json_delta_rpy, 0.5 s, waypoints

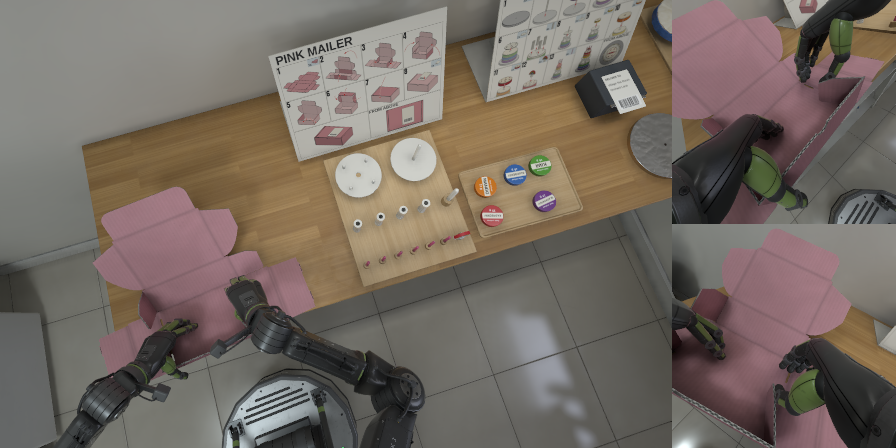R 488 -118 53, -6 31 -95, 99 11 -3, 28, tips 15 34 121, 21 77 126, 4 78 124, -12 87 122, -27 88 109. L 434 31 29, -23 -24 -94, -91 38 13, 96, tips 15 9 123, 21 -106 124, 4 -106 125, -12 -107 121, -28 -104 102. Base. Camera 381 -335 1050, 21 -8 -97, -35 -94 0

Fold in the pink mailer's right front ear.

{"right": {"position": {"x": -19.2, "y": 33.7, "z": -5.0}, "rotation": {"roll": -0.8, "pitch": 5.6, "yaw": -0.2}, "grip": 0.82, "thumb": {"thumb_x": 0.5, "thumb_y": -39.9, "thumb_z": 1.4}, "index": {"index_x": 0.0, "index_y": 9.1, "index_z": -0.4}, "middle": {"middle_x": 0.0, "middle_y": 7.3, "middle_z": 1.4}, "ring": {"ring_x": -0.1, "ring_y": -0.6, "ring_z": 0.0}, "little": {"little_x": -0.1, "little_y": 0.4, "little_z": -0.1}}, "left": {"position": {"x": -1.3, "y": 2.1, "z": -10.6}, "rotation": {"roll": 0.2, "pitch": 2.3, "yaw": -0.2}, "thumb": {"thumb_x": -1.9, "thumb_y": -1.4, "thumb_z": 0.3}, "index": {"index_x": -0.1, "index_y": 0.0, "index_z": 0.2}, "middle": {"middle_x": -0.1, "middle_y": -0.8, "middle_z": 0.1}, "ring": {"ring_x": -3.0, "ring_y": 2.0, "ring_z": 1.0}, "little": {"little_x": 0.0, "little_y": -0.6, "little_z": -0.1}}, "base": {"forward": 0.0, "left": 0.1, "turn_left": 0.0}}
